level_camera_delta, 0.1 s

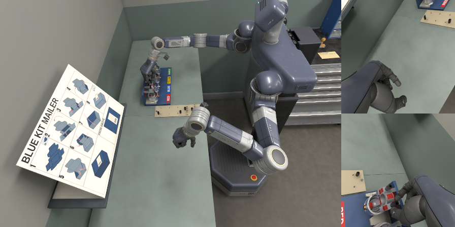R -212 915 1044, 0 100 0, -71 0 -70, 6, tips 15 32 124, 16 61 125, 7 45 67, -10 41 60, -22 40 54. L 2 833 508, 24 96 -11, 87 -26 -42, 12, tips 15 -27 124, 15 -65 125, 7 -43 74, -10 -40 66, -22 -39 60. Base. Camera 1074, -7 77 64, 100 9 0

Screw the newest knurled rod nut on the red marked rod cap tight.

R500500500500500500499t490502500i509499500m500500501r500499502l501499502 L500500500500500500499t500500500i499500500m500500500r500500500l500500500
